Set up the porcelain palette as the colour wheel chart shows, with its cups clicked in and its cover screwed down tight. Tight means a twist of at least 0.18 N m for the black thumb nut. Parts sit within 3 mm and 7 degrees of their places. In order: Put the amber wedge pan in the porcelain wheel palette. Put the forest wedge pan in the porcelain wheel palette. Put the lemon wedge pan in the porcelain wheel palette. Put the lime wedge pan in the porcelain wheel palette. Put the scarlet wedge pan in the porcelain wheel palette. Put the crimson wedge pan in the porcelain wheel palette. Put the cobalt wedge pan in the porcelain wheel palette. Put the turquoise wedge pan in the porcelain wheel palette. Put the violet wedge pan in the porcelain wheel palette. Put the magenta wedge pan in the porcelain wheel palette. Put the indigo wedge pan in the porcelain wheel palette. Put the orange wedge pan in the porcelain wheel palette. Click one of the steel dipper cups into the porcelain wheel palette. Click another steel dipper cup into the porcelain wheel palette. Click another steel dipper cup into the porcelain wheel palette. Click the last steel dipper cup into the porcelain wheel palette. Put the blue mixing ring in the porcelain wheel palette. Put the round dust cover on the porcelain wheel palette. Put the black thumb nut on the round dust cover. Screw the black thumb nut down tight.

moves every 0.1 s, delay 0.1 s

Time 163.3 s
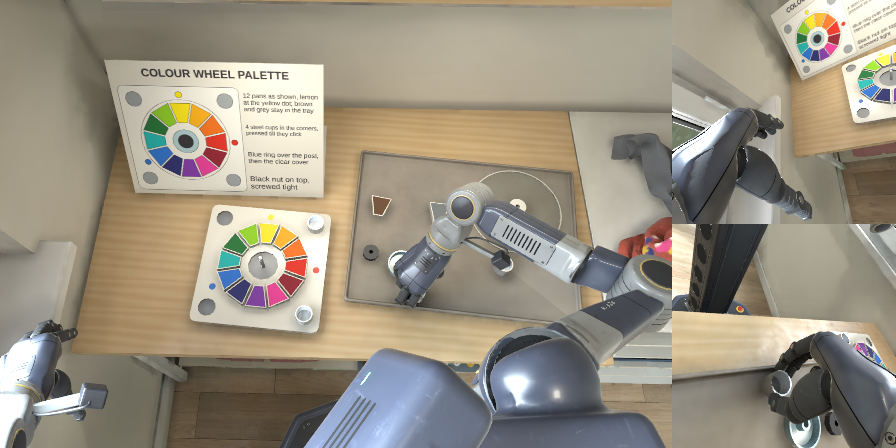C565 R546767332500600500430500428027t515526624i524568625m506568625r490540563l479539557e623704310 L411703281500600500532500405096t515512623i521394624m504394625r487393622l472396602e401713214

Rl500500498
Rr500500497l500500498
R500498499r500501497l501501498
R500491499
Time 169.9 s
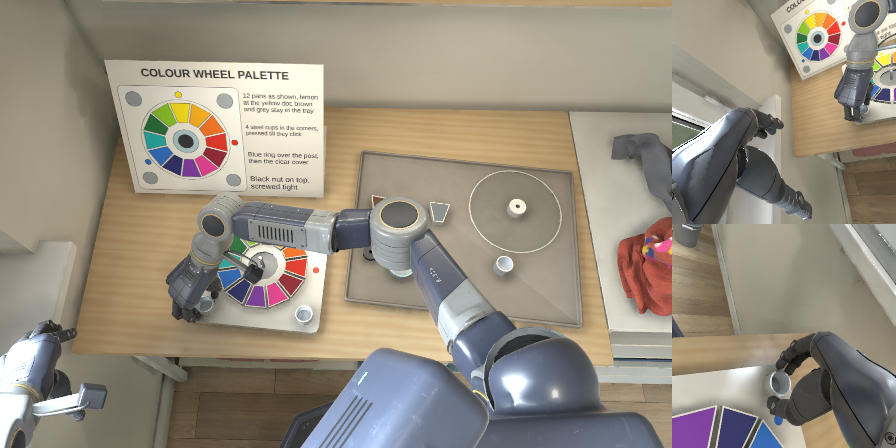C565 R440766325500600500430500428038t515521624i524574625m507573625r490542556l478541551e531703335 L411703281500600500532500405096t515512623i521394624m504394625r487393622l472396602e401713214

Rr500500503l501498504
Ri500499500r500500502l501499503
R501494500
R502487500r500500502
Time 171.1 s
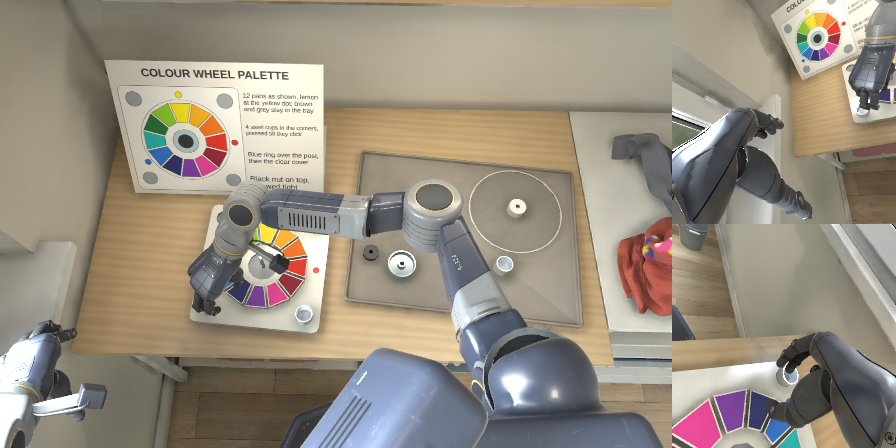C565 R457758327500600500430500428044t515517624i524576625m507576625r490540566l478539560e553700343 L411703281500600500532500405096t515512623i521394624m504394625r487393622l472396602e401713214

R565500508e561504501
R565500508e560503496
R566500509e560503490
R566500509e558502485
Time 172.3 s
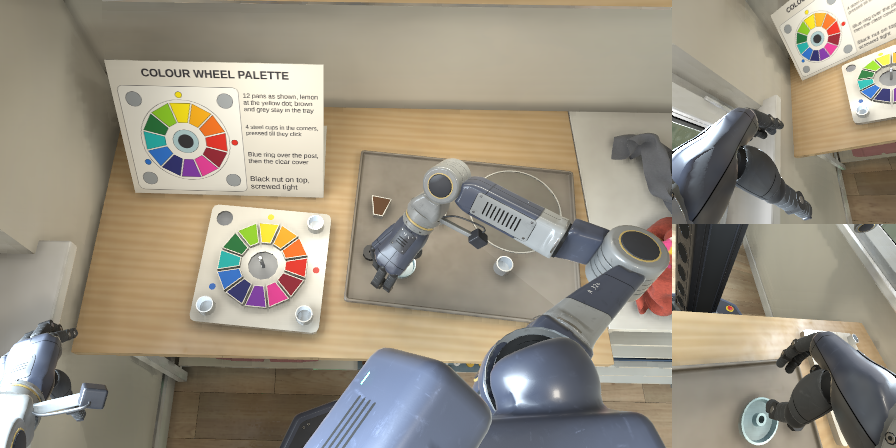C565 R541758339499600500430500428044t515517624i524576625m507576625r490540566l478539560e621700315 L411702281500600500532500405096t515512623i521394624m504394625r487393622l472396602e402713214

R565500510e522491471
R565500509e518491474
R564503509e514492478
R561506509e510494483
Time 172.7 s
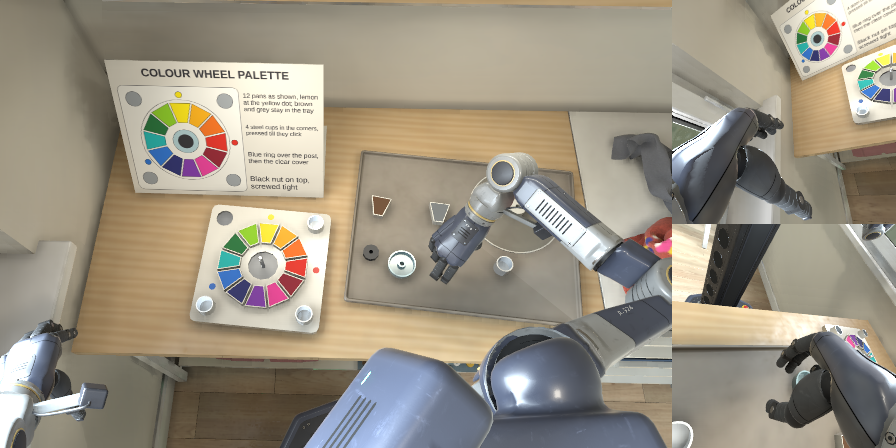C565 R569758343499600500430500428044t515517624i524576625m507576625r490540566l478539560e630696303 L411703281500600500532500405096t515512623i521394624m504394625r487393622l472396602e402713214

R551507507e506496489
R540507505e503498494
R526506504e501499498
R514504502
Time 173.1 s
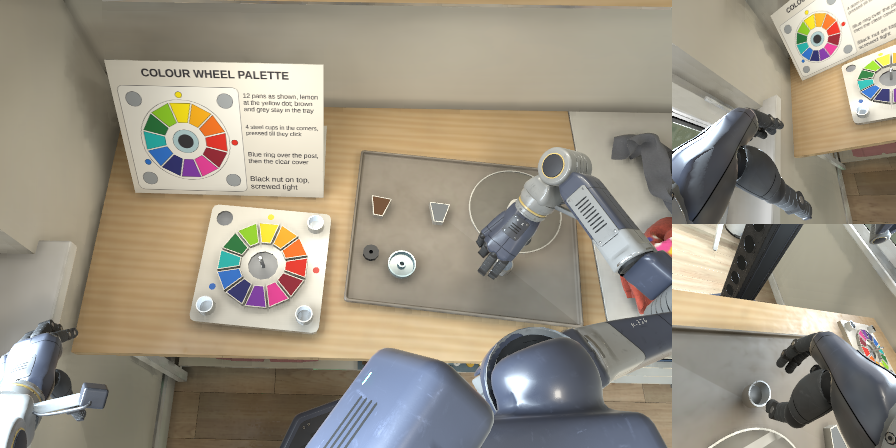C565 R590761346499600500430499428044t515517624i524576625m507576625r490540566l478539560e632695299 L411702281500600500532500405096t515512623i521394624m504394625r487393622l472396602e402713214

R506501500
hold
hold
hold
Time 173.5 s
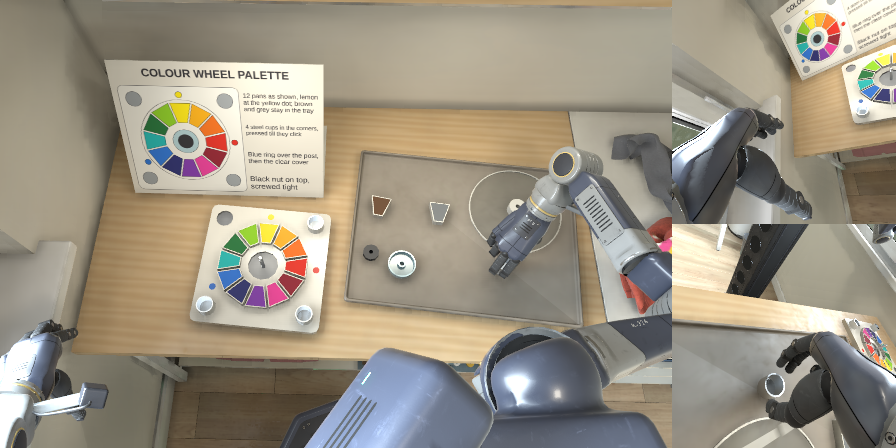C565 R592762346500600500430500428044t515517624i524576625m507576625r490540566l478539560e632695299 L411702281500600500532500405096t515512623i521394624m504394625r487393622l472396602e402713214

hold
hold
R499500500
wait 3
R500502499
R500504499
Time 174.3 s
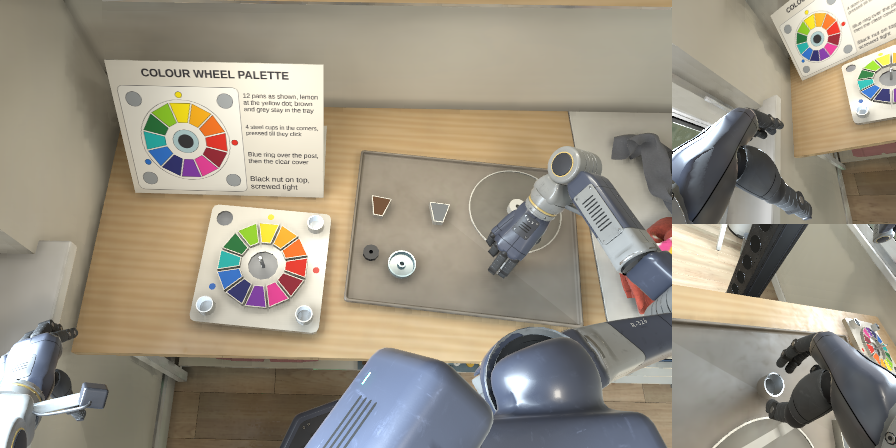C565 R592762347500600500430500428044t515517624i524576625m507576625r490540566l478539560e631696299 L411702281500600500532500405096t515512623i521394624m504394625r487393622l472396602e402713214

R500507499
R500510499t500505500i500495500m499495500
R500509499t500506500
R500506499i500495500m500495500
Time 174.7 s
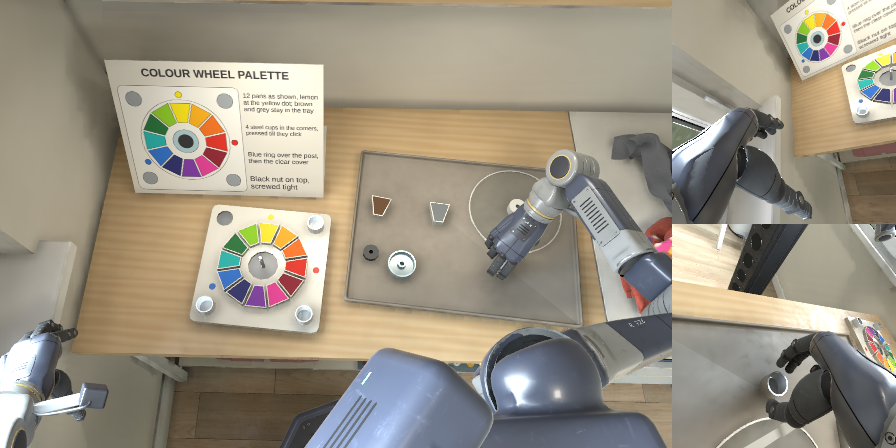C565 R592765346500600500430500428042t515518624i524575625m507575625r490540566l478539560e631697299 L411703281500600500532500405096t515512623i521394624m504394625r487393622l472396602e402713214

Rt500505500i500495500m500495500
Rt500504500i500495500m500495500
Rt500504500i500495500m500495500
Rt500501500i499499500m500499500
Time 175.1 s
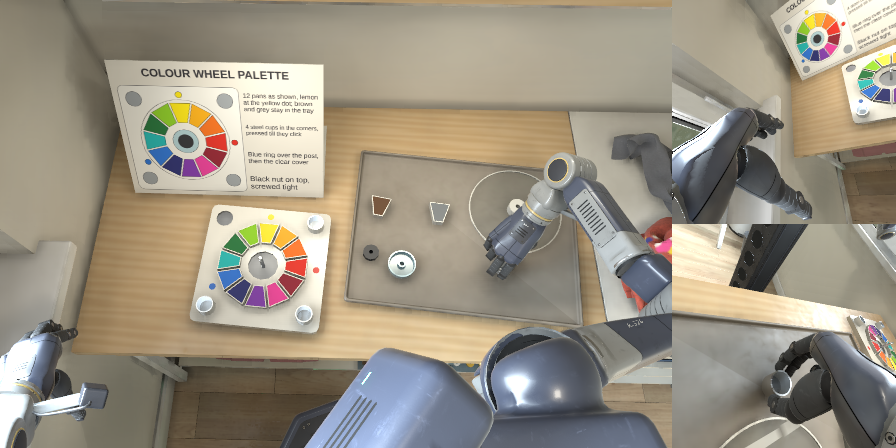C565 R592767346500600500430500428029t515524625i524568626m506568626r490540566l478539560e631698299 L411703281500600500532500405096t515512623i521394624m504394625r487393622l472396602e402713214

Rt501508498i499497499m500497498r500500499l501500499
Rt501515496i499494498m500494497r500500497l501500497
Rt501518495i499492498m500492497
Ri499492498r500500497l501500497
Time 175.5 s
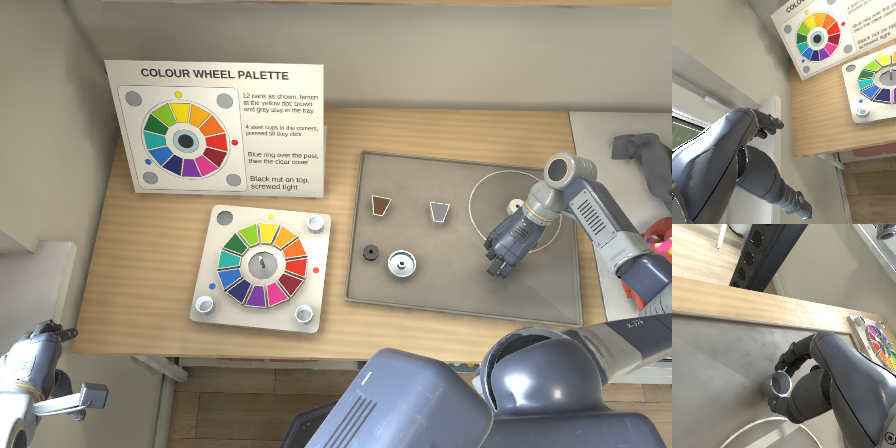C565 R592767346500600500430500428027t515525624i524567625m506568625r490540565l479539559e631698299 L411703281500600500532500405096t515512623i521394624m504394625r487393622l472396602e402713214

Ri499491498m500491497r500500497l501500498
Rl501500498
Rr500500497l500500498
R500498499
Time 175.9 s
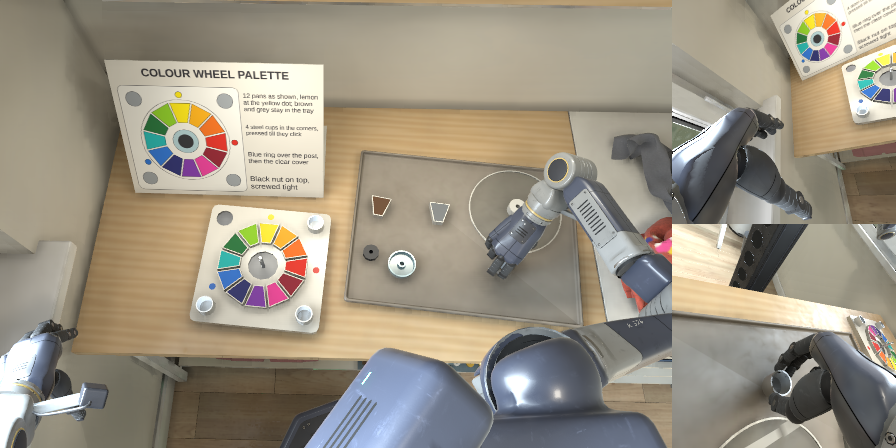C565 R592767346500600500430500428026t515526624i524567625m507568625r490540561l479539555e631698299 L411702281500600500532500405096t515512623i521394624m504394625r487393622l472396602e402713214

R500490499r500501497l500500498
R499480500e503489500
R493473501500501500500r500501498l500501498e503486502
R485471502500502500500e501487505
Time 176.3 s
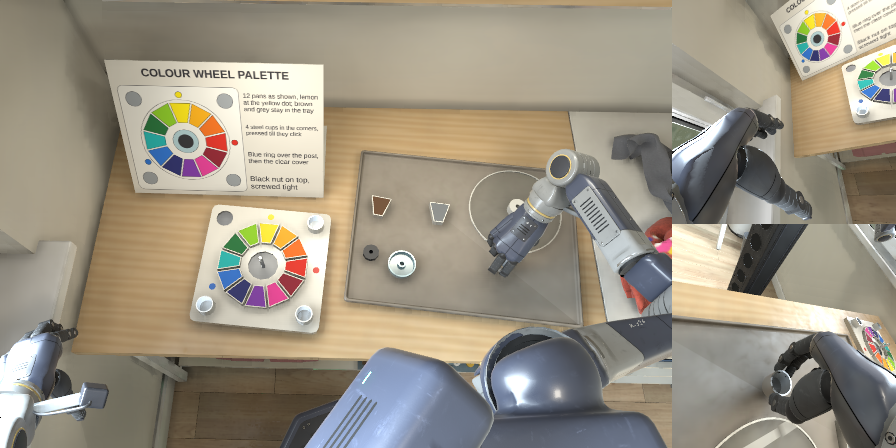C565 R591761347500600500430500428026t515526624i524567625m507568625r490541558l479539553e632694299 L411703281500600500532500405096t515512623i521394624m504394625r487393622l472396602e401713214

R473480504500504500500e497495509
R462492506500505500500t502517496m499491497r500501499l500501499e493501515
R450499509500507500500e488506522
R442500511500508500500e484509526
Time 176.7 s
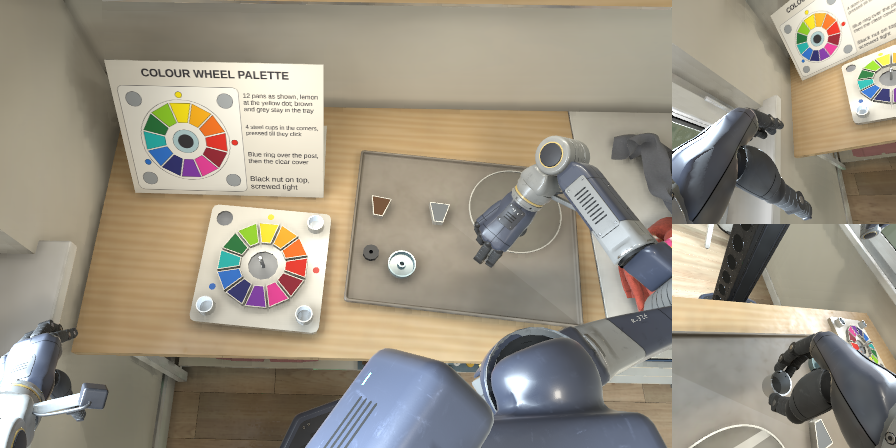C565 R580754349500600500427500432026t515526624i524567625m506568625r490541557l478541552e630693303 L411702281500600500532500405096t515512623i521394624m504394625r487393622l472396602e402713214

R438499511500509500500r500501499l500501499e481509528
R437499510500509501500e478506530
R436499511501509501500e475504531
R436500512501509501500e471504532
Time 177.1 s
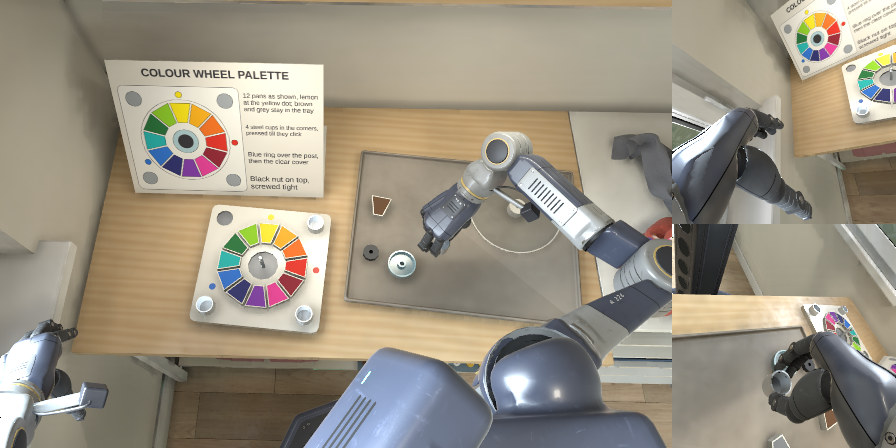C565 R554754354501600499419500442026t515526624i524567625m506567625r490542556l478542551e622696315 L411703281500600500532500405096t515512623i521394624m504394625r487393622l472396602e402713214

R437500512501509501500e468502532
R437500511500509500500
R437499511501509500500
R436499512501509501500e458500527
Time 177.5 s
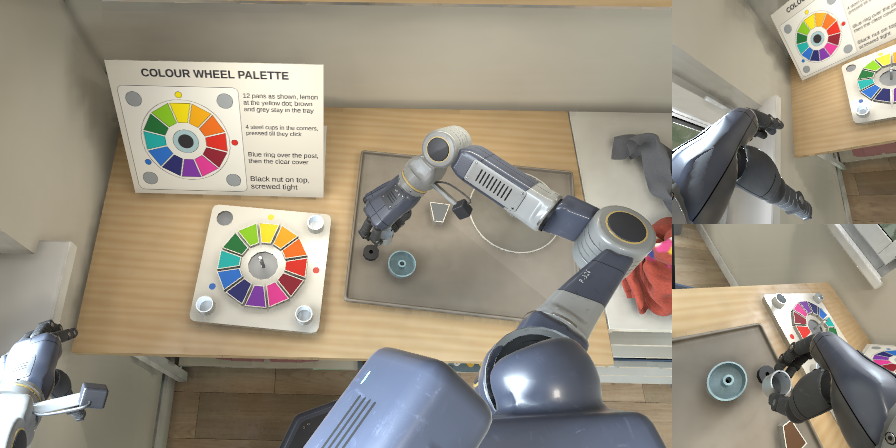C565 R526755359501600499412500453026t515526624i524567625m506567625r490543556l478542551e608697329 L411703281500600500532500405096t515512623i521394624m504394625r487393622l472396602e401713214

R436500512501509501500e455497525
R437500512501509501500e452497522
R437500512501509501500e450498518
R437499513501509500500e447497514
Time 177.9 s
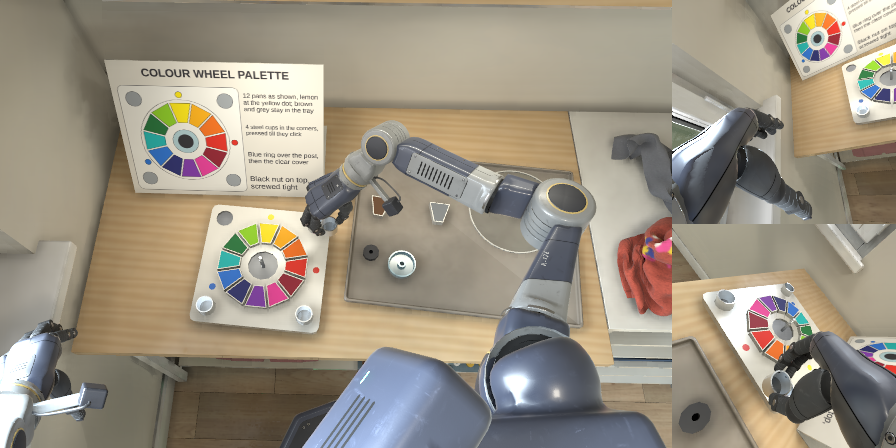C565 R498755364500600499406500465026t515526624i524567625m506567625r490543556l478542551e589696340 L411703281500600500533500405096t515512623i521394624m504394625r487393622l472396602e402713214

R437499513501509500500e442495511
R438499512501509501500e441496506
R439500512501509501500e439497500
R442500512502509500500
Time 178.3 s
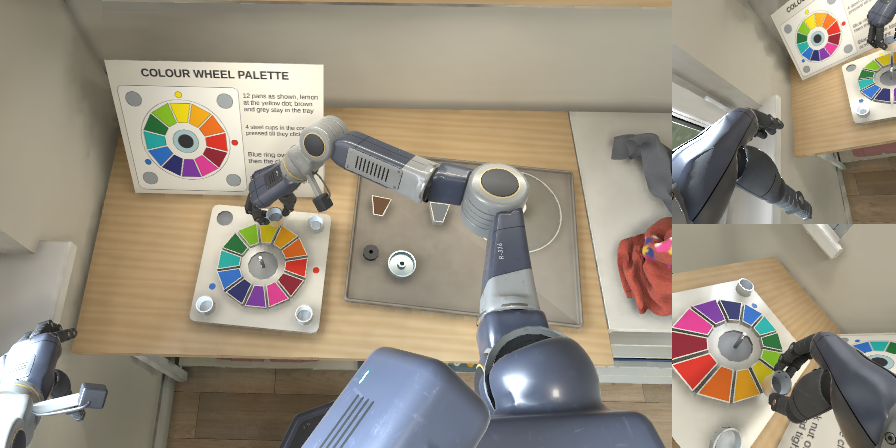C565 R467755370500600499402500479026t515526624i524567625m506567625r490543556l478542551e557694345 L411703281500600500532500405096t515512623i521394624m504394625r487393622l472396602e401713214

R451505510502507500500
R463512508501505501500
R477516506501504501500
R488517504
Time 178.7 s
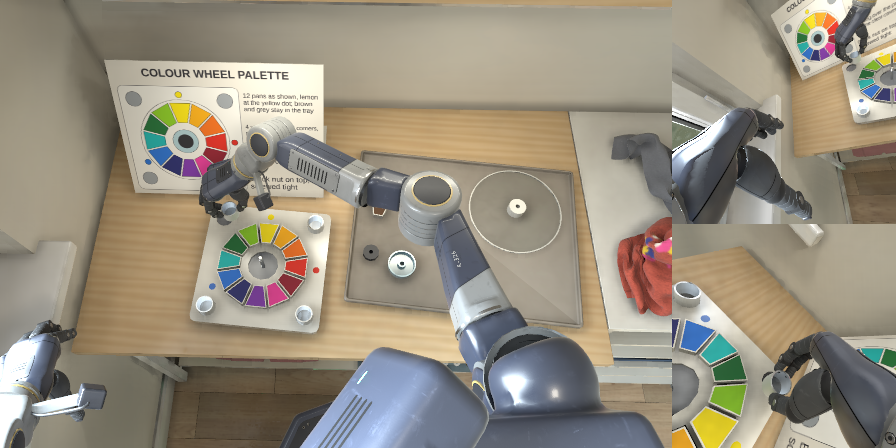C565 R447758373500600499401500488026t515526624i524567625m506567625r490543556l478542551e536696339 L411703281500600500533500405096t515512623i521394624m504394625r487393622l472396602e402713214

R496513502
R500507501
R502502500
hold
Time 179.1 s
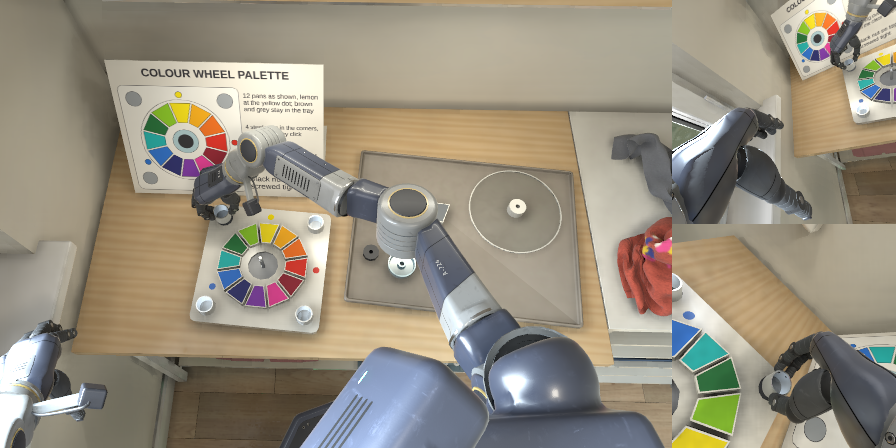C565 R444763374500600500401500489026t515526624i524567625m506567625r490543556l478542551e533698337 L411703281500600500532500405096t515512623i521394624m504394625r487393622l472396602e402713214

hold
hold
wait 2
R503499499
hold
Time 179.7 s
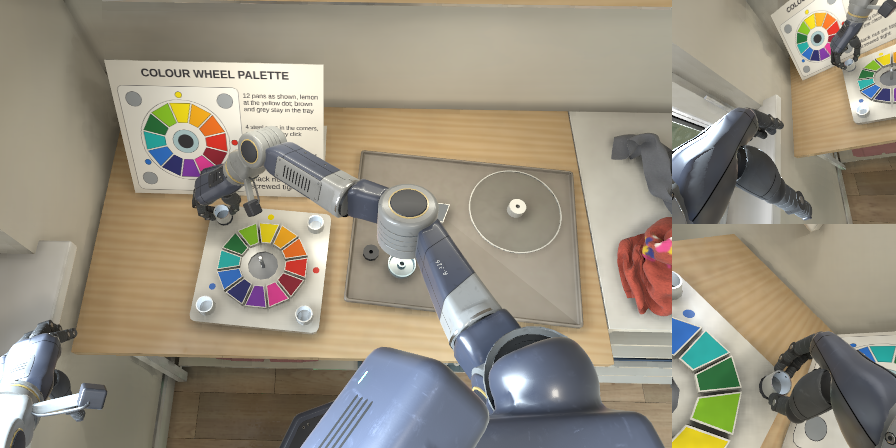C565 R445763374500600500401500489026t515526624i524567625m506567625r490543556l478542551e533698338 L411703281500600500532500405096t515512623i521394624m504394625r487393622l472396602e402713214

hold
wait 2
R501500498
R502502498
R502503499i498491497
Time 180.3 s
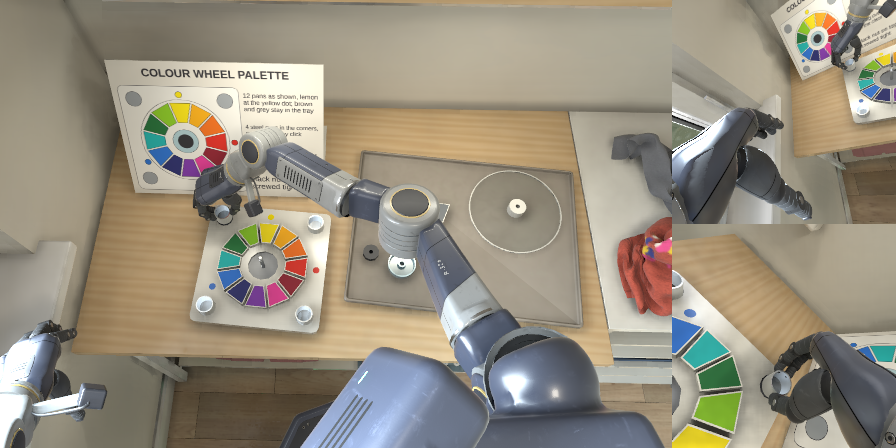C565 R445764374500600500401500489026t515526624i524567625m506567625r490543556l478542551e534698338 L411703281500600500532500405096t515512623i521394624m504394625r487393622l472396602e402713214

R502504500
R501505499
R501505499
R501504499
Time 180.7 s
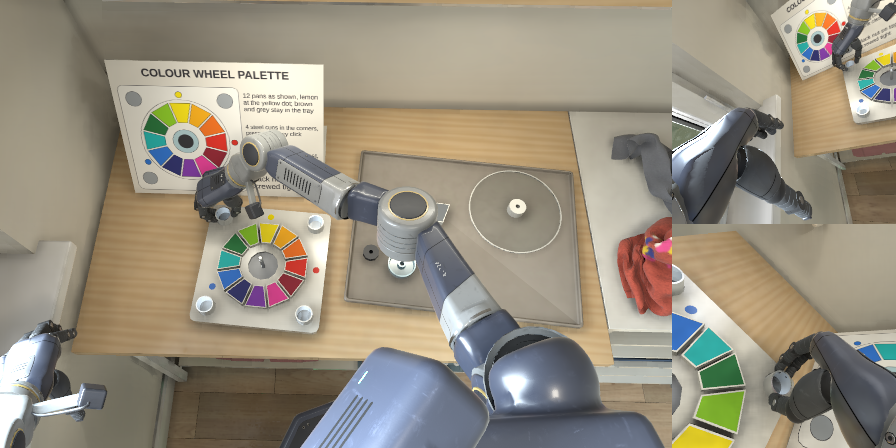C565 R445766374500600500401500489026t515526624i524567625m506567625r490543556l478542551e533699337 L411703281500600500532500405096t515512623i521394624m504394625r487393622l472396602e402713214

R502503499m500493498
hold
R502500500
R502498499
R502497499
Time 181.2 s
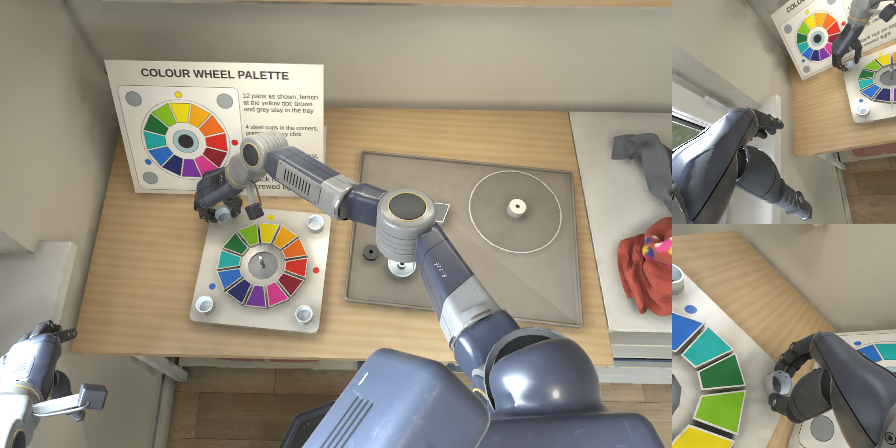C565 R445766374500600500401500489026t515526624i524567625m506567625r490543556l478542551e533699337 L411703281500600500532500405096t515512623i521394624m504394625r487393622l472396602e402713214

hold
R502497499
hold
hold
R502499499t501508498i499495499m500496499
